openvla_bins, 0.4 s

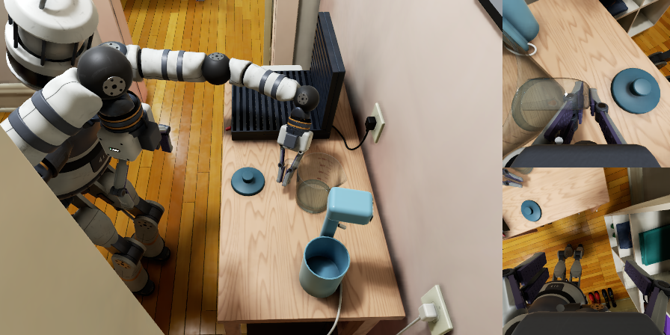R -192 14 672, 0 60 80, -29 76 -58, 120. L 93 29 1051, -23 92 31, -89 -33 31, 9. Camera 1654, 0 -60 -80

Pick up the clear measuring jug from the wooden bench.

128 128 128 128 128 128 170 126 125 121 128 128 128 0
